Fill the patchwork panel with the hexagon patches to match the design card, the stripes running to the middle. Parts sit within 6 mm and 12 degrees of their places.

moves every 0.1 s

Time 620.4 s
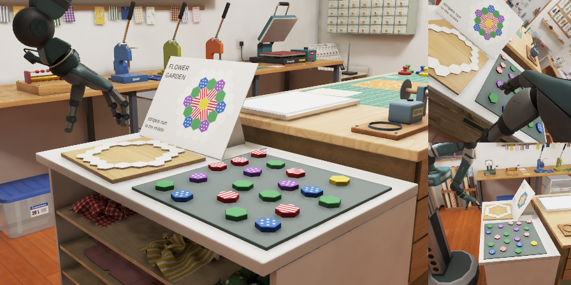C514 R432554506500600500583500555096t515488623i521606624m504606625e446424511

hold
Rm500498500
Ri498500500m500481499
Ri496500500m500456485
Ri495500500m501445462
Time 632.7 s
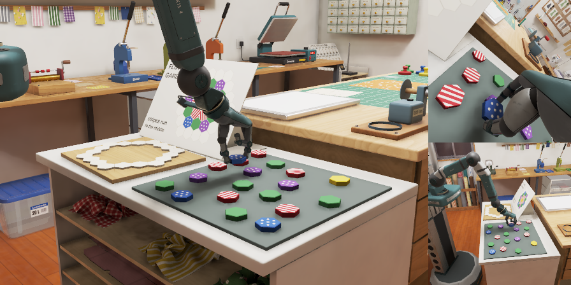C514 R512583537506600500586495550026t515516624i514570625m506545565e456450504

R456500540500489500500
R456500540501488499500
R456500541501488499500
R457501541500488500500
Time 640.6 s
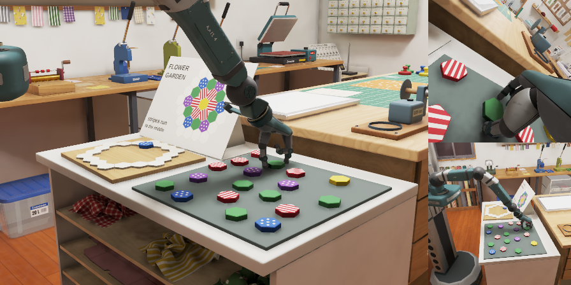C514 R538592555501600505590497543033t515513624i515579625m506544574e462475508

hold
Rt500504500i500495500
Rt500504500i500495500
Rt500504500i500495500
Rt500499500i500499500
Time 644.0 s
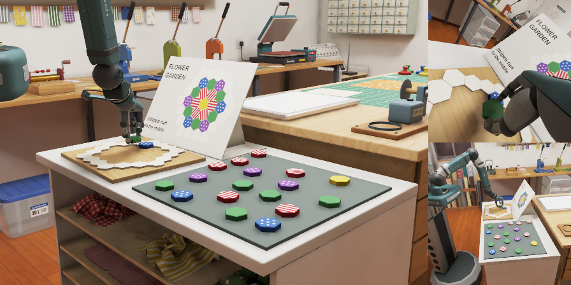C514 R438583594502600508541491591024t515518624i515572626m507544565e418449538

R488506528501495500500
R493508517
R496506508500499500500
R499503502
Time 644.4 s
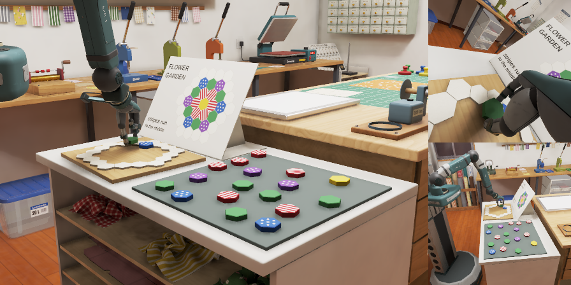C514 R435586602502600509537491593024t515518624i515572626m507544565e416453541

hold
hold
hold
R499502500501500500500
R499504500501499499500
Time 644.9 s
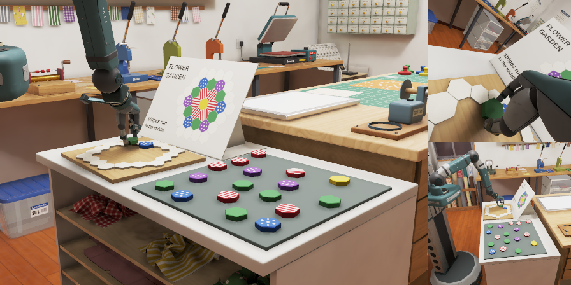C514 R435586602502600509537490593024t515518624i515572626m507544565e416454541

R499507500
R500509501
R501508501
R501505501
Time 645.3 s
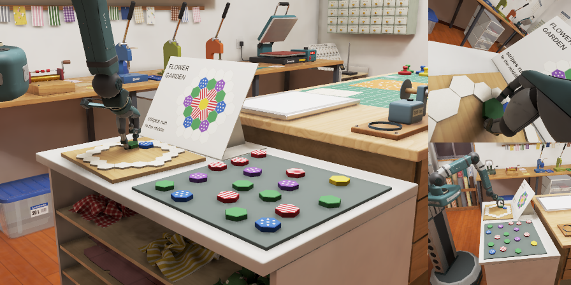C514 R435590603503600510536490593024t515518624i515572626m507544565e416457542

hold
R500501500
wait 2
Rt500503500i501497500
Rt500501500i500499500
Rt500498500i500502500
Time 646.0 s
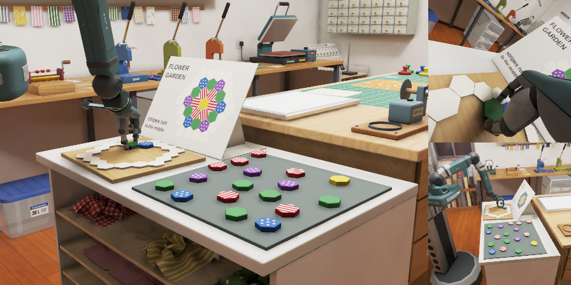C514 R435590603503599510536490593025t515517624i515572626m507544565e416457542

Rt500496500i500505500
Rt500494500i500509500m500500502
Rt500494500i500510500m500500505
Ri500505500m500500506
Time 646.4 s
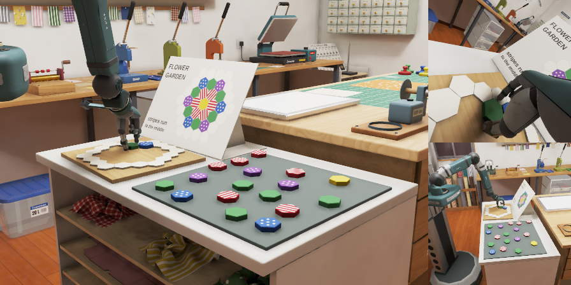C514 R435590603503599510536490593033t515513624i515580626m507544567e416457542

Rt500495500i500501500m500500506
Ri500498500
R500499500m500500503
R500495500
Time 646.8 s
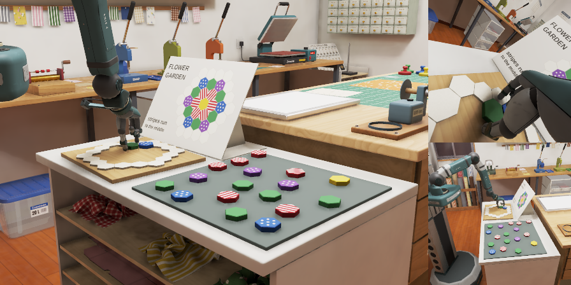C514 R435590603503600509536490593036t515511624i515581626m507544573e416457542

R500488500t501500500
R503484497500501500500t500504500
R507484494
R515488488499503500500
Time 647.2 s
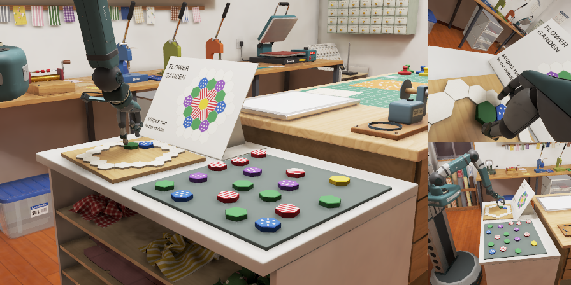C514 R436584602503600509537490592035t515512624i515580626m507544574e416452540

R525494480499506500500t500502500
R533498471499508500500
R539499465499509499500
R542500462499509499500
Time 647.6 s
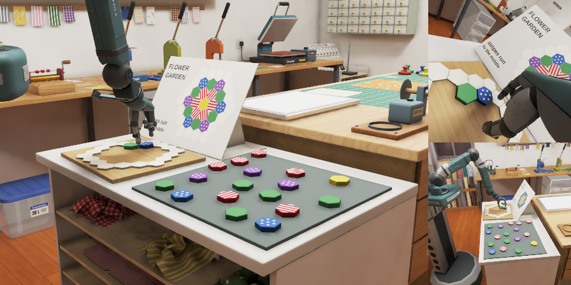C514 R449582591504600508546491588033t515513624i515580626m507544574e423449535

R543501460498510499500
R543500459498510499500
R542500457498510499500
R541500456498511499500
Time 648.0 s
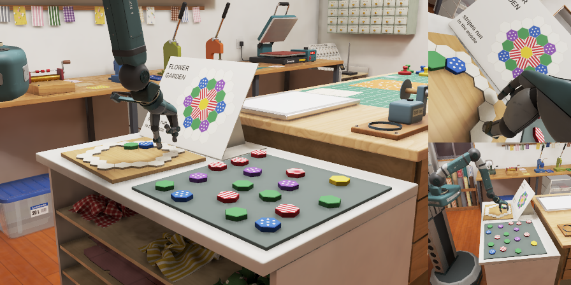C514 R466583575507600505558492581033t515514624i515580626m507544574e434448527

R540500456498511499500
R539500455498511499500
R538500454498511499500
R538500453498511499500
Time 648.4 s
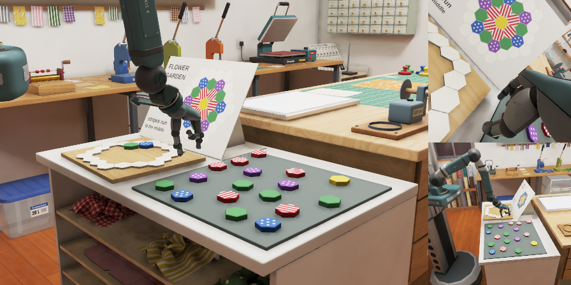C514 R481583559507600502569493572033t515514624i515580626m507544574e444447518

R537500453498511500500
R536500452498511500500
R535500452498510499500
R535500451498510499500
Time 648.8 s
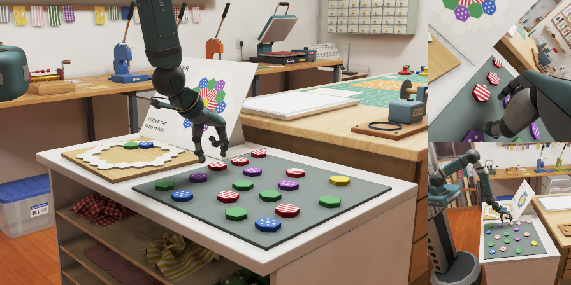C514 R496583540508600498580495560033t515514624i515580626m507544574e452447507

R533500451498510500500
R530502454498509500500
R525506460498508500500
R518511470499506500500
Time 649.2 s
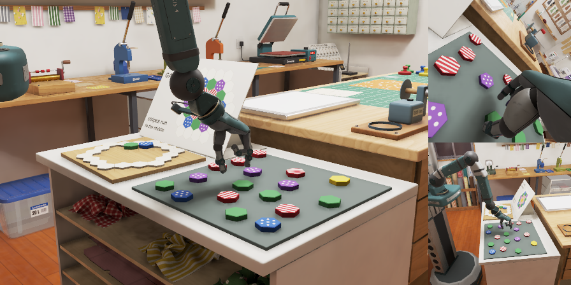C514 R510584520507600494588496548033t515514624i515580626m507544574e458448496

R511516482
R505518491499501500500
R502515496
R501510498
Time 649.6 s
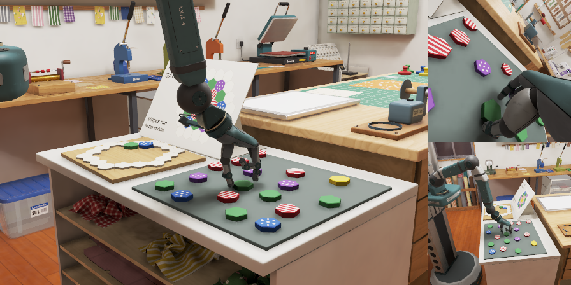C514 R513591515507600493589497545033t515514624i515580626m507544574e462454494

R500505499
hold
hold
Rt500505500i500495500
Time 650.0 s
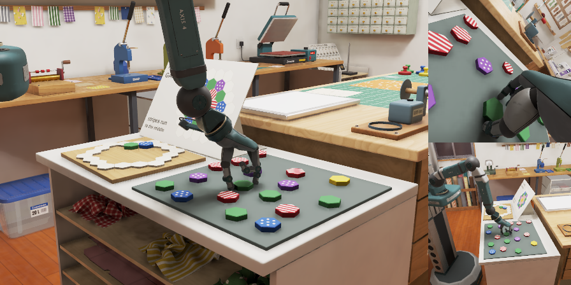C514 R513592515507600493589497545033t515514624i515580626m507544574e463455494

hold
Ri500494500
Rt500504500i500494500
Ri500494500
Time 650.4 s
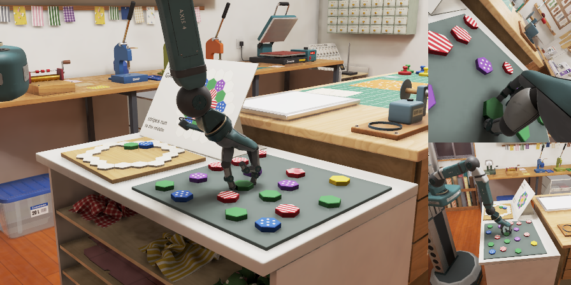C514 R513592515507600493589497545025t515518624i515573626m507544574e463455494

Rt500501500i500497499
Rt501505499i501494498m500500498
Rt501507499i501494499m500500497
R500499500i501494499m500500497
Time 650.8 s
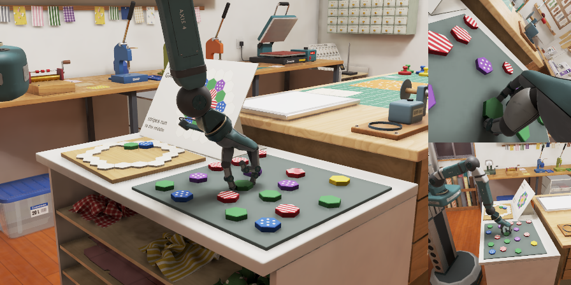C514 R513592515507600493589497545025t515518624i515572625m507544572e463455494

R500496500t500507499m500500497
R500491500i501493499m500500497
R499484501m500500497
R497479505500499500500
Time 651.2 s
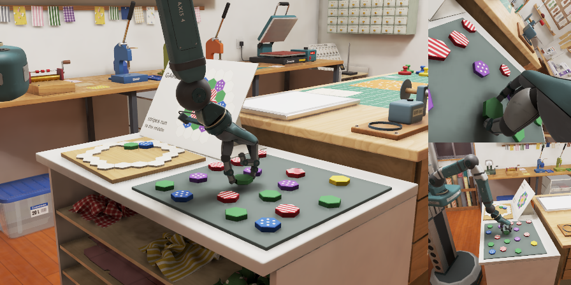C514 R513587516507600493589497545024t515518624i515572625m507544568e461452494

R492482514500497500500m500500497
R487488524500495499500
R479495535501492499500
R475498544501489499500m500501498
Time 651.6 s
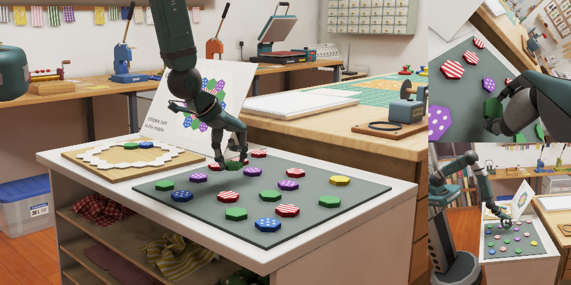C514 R506583527509599495584495553024t515518624i515572625m507544566e457447499

R471500549500488500500
R469500550501488500500
R467500549501488500500
R466500549501488499500
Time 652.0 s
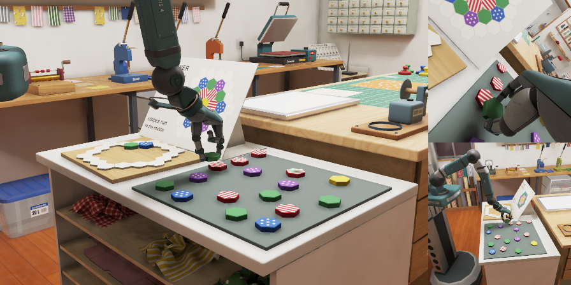C514 R493583546510599497574495567025t515519624i515572625m507545564e450447510

R466500549501488499500
R465500549501488500500
R464500549501488500500
R463500548501488500500
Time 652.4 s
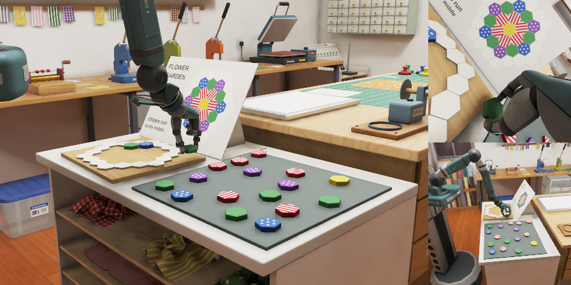C514 R479583566511599500560493579025t515519624i515572625m507545564e441448521

R463500547501488499500
R462500546501488499500
R461500544501489500500
R461500542501489500500
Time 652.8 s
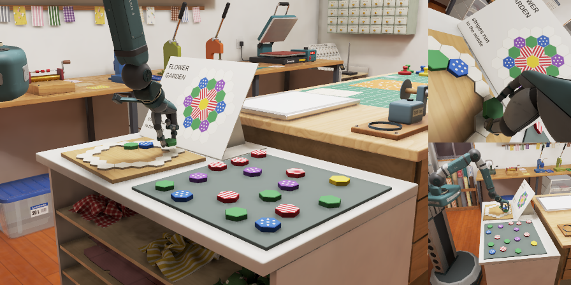C514 R463583584512599503546492588025t515519624i515572625m507545564e432449530

R465502536501491500500
R472504529501493500500
R481507519501495500500
R489508510
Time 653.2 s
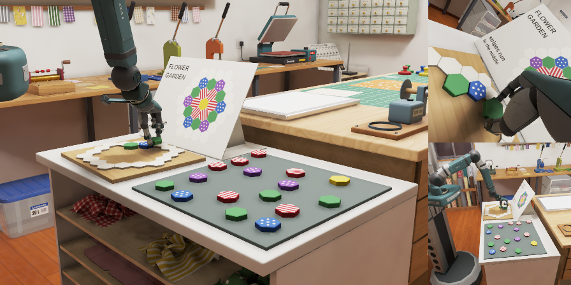C514 R453585595512599505537491592025t515519624i515572625m507545564e425452536

R495506504
hold
hold
hold
R500502500500501501500
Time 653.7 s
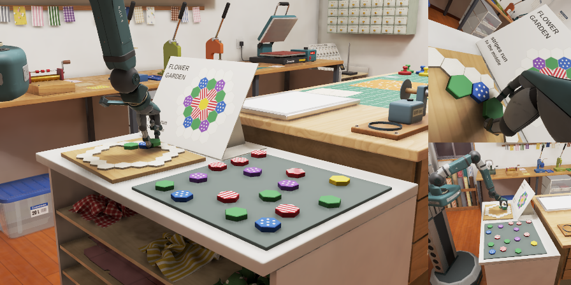C514 R452586595511599505537491592025t515519624i515572625m507545564e424454537

R500504500499501502500t501507499i500494499
R500507500
R500508500
R501507501
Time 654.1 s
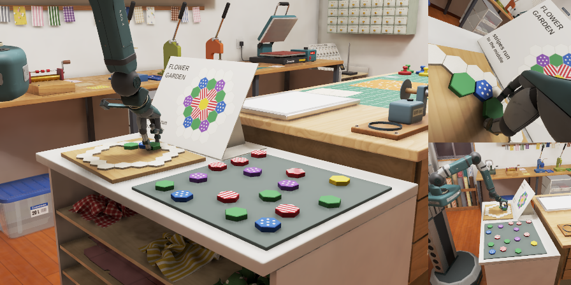C514 R452589595510599504538493592025t515519624i515572625m507545564e425456538

R501504502
hold
R500501500
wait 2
Rt500503500i500497500
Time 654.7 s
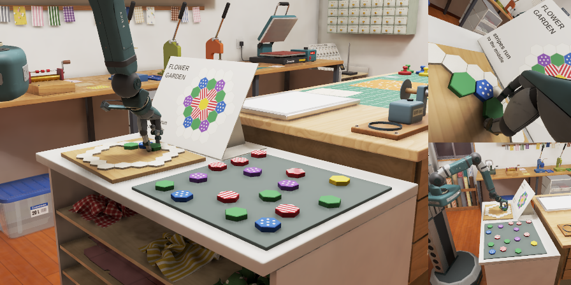C514 R452590596510599504538492592025t515519624i515572625m507545564e425457538

Rt500499500i500499500
Rt500498500i500502500
Rt500496500i500505500
Rt500496500i500508500m500499502
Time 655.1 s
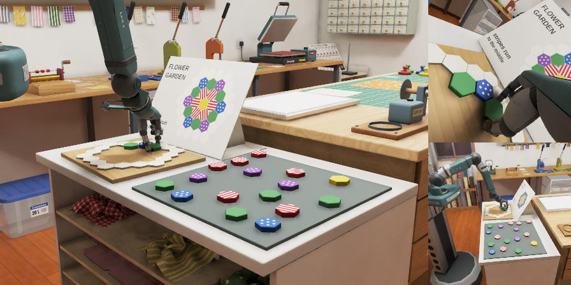C514 R452590596510599504538492592027t515516624i515573625m507545564e425457538

Ri500508500m500499505
Rt500499500i501507500m500499507
Rm500500506
Rm500500504
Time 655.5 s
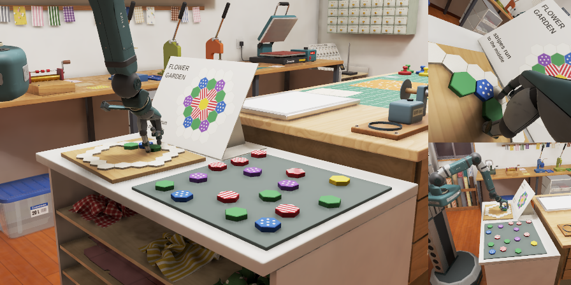C514 R452590596510599504538492592034t515513624i515582625m507543570e425457538

R500499500m500500503
R500494500
R500488500i500498500
R502484497500501500500i500497500
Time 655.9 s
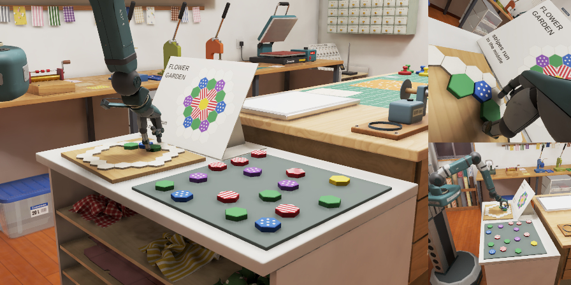C514 R452588596510599504538492592035t515513624i516583625m507543574e425455537

R506484493500502500500
R513488485500505501500
R522494476500508502500
R530499468500511502500
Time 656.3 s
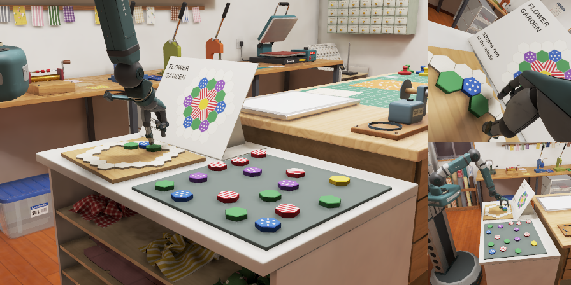C514 R456583592509599504543493590033t515513624i516580625m507543574e427450533

R537500462501513502500
R539500458501514502500
R540500457501514502500
R542500456500515502500
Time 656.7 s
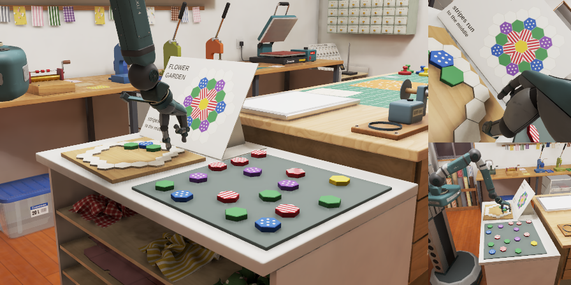C514 R473583574506600504561493579033t515513624i516580625m507543574e437449526

R543500457501515502500
R543500457501515502500
R543500458501515502500
R544499458501515502500
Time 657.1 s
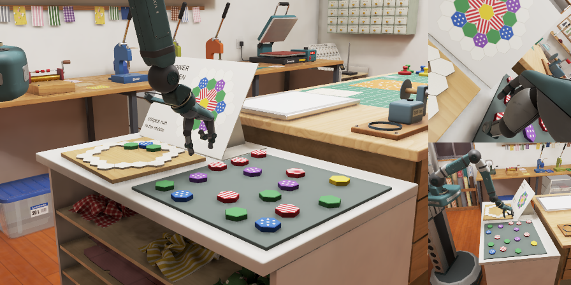C514 R488583559504600504576494565033t515513624i516580625m507543574e447448516

R544500458501515501500
R544500458502515501500
R544500459502514501500
R544500459501514501500
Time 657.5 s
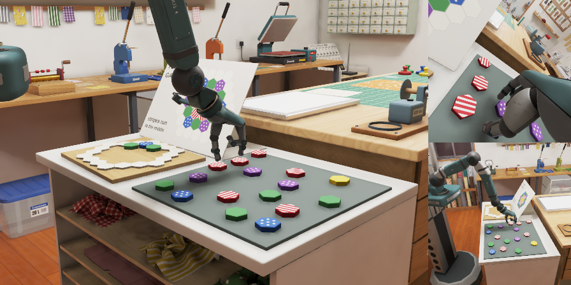C514 R509583541502600506589495545033t515513624i516580625m507543574e455450505

R544500459501513501500
R544499459502513501500
R543500458502513501500
R540502461501511500500
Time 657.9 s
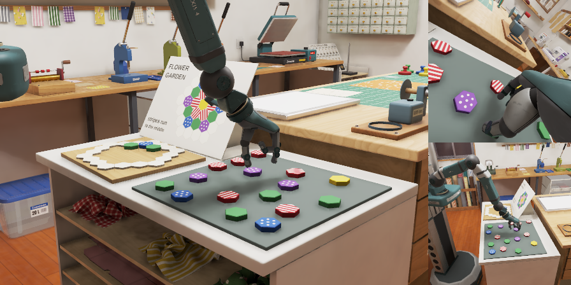C514 R528583525501600508596497527033t515513624i516580625m507543574e461454495

R534505465501509500500
R525509474501507500500
R516515483501505500500
R509517490
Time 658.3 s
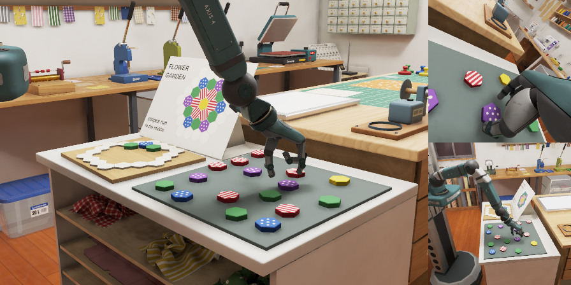C514 R539587515502600510599497516033t515513624i516580625m507543574e466460489

R503516495
R500511498
R500506499
hold
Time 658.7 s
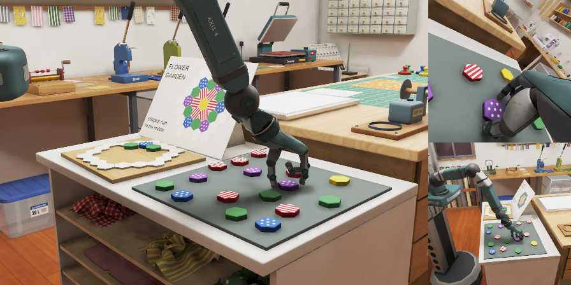C514 R540591514502600509599497515033t515513624i516580625m507543574e467465489

hold
R500500500
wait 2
Rt500505500i500495500
hold
Ri500495500
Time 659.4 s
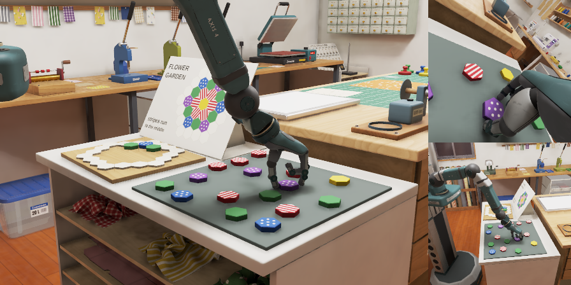C514 R540592514502600509599496515028t515517624i516576625m507543574e467465489

Rt500504500i500496500
Rt500504500i500496500
Rt500499500i499500500
Rt500503499i500497499m500500499
Rt500506499i500494499m500500497
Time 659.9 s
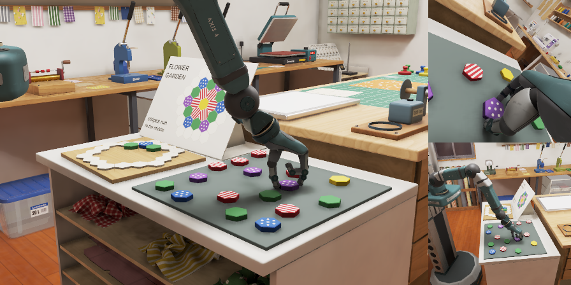C514 R540592514502600509599496515026t515518624i515574625m507543574e467465489

R500498500i501494499
R500493500t500506499i501494499m500500497
R499487501m500500497
R498481502t500506499m500500497
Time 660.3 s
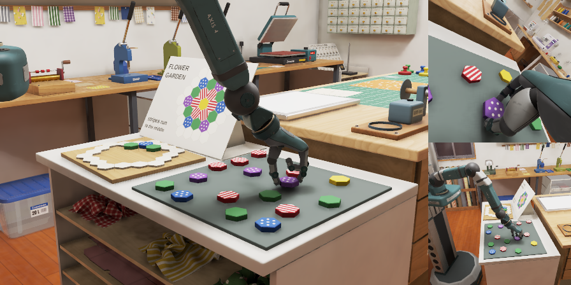C514 R540589514502600509599496515024t515519624i515573625m507544570e467463489

R493480508500498500500m500500497
R485485516500496500500
R476492525500494500500m500500497
R468497533500492500500
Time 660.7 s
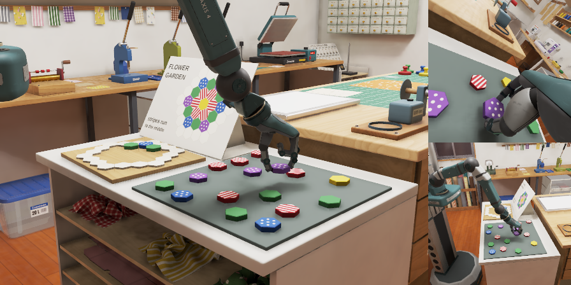C514 R535583518502600509598496519024t515519624i515573625m507544567e463455492

R462499539500490500500
R459500541500490499500
R457500540500489499500
R456500540500489500500
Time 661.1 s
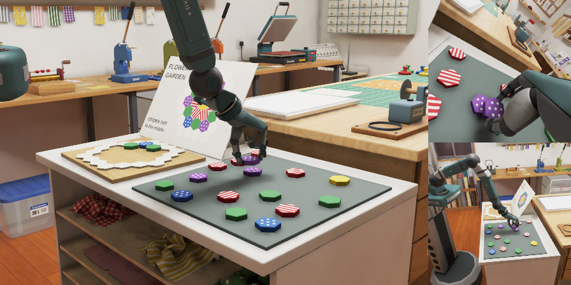C514 R517582535502600509594495535024t515519624i515573625m507544565e458451501

R456501539500489500500
R455501539500489500500
R454500539500489500500
R454500538500488500500
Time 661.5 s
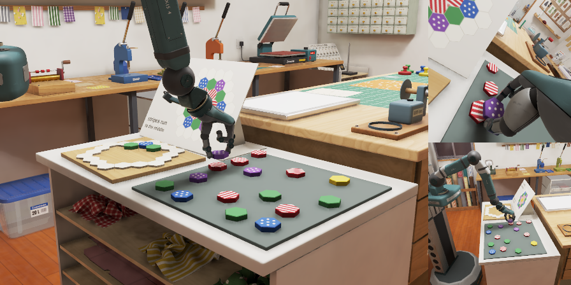C514 R500583549501600509588494548024t515519624i515573625m507544565e450449511

R454500537500488500500
R453500537501488500500
R452500537501488500500
R452500536501487499500
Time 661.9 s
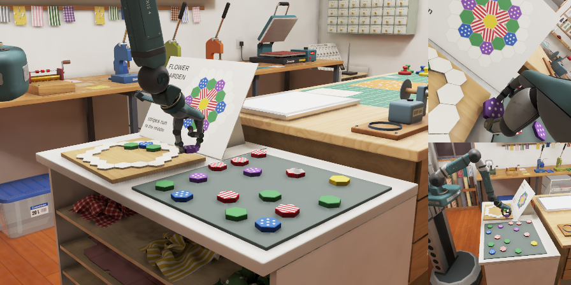C514 R479583565500600510577494564024t515519624i515573625m507544565e441448521

R452500536501487499500
R452500536501487500500
R451500535500487500500
R450500534500487500500
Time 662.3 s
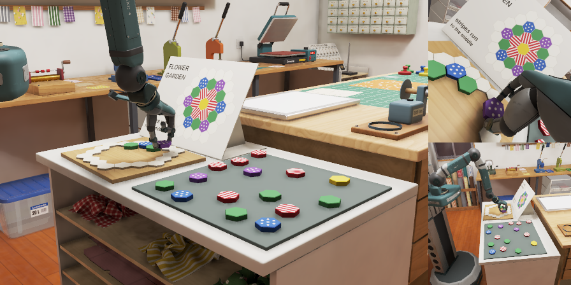C514 R459583579500599510563492577024t515519624i515573625m507544565e431448530

R450499534501487500500
R451499534501488500500
R452500532501488500500
R453501530501488500500
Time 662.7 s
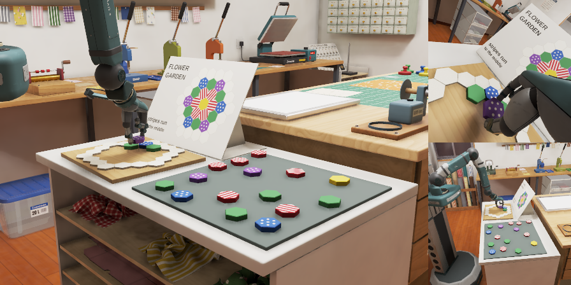C514 R441583591498599511550492586024t515519624i515573625m507544565e419448537

R459503526501490500500
R468506520500493500500
R480508512500495500500
R490507506
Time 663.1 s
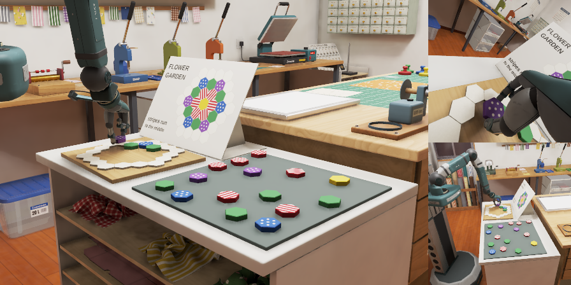C514 R425585600498599511537491592024t515519624i515573625m507544565e411451541

hold
R498502500
Rt501506500m500501499
hold
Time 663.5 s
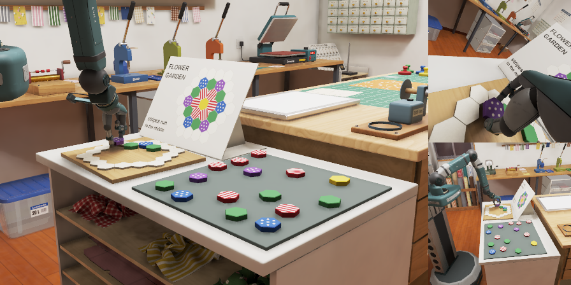C514 R424586601497599511537491593024t515519624i515573625m507544565e411453542

hold
R500501500500501501500
R500503500
R500506500499501501500
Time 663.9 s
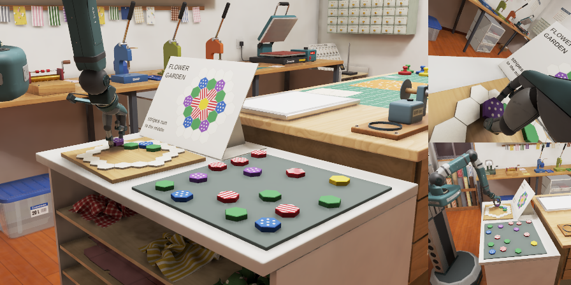C514 R424587601497599511538491592025t515519625i515573625m507545564e411453542

R500508500
R500507500
R500505501
hold
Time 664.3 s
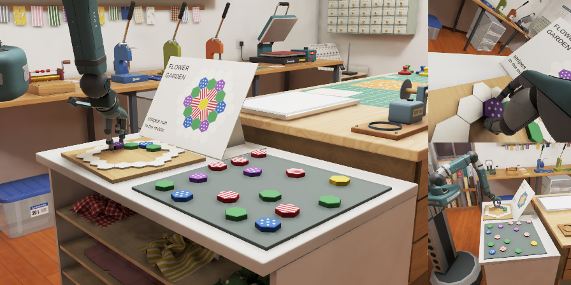C514 R424590601496599510538492592025t515519625i515573625m507545564e411456543

hold
R500500500
hold
Rt500505499i500496500
Rt500502500i500499500
Rt500499500i500501500
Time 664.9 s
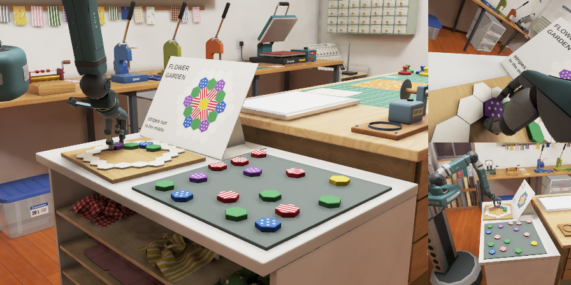C514 R424590601496599510538492592025t515519625i515573625m507545564e411456543

Rt500496500i500503500
Rt500495500i500505500
hold
Rt500497500m500499502
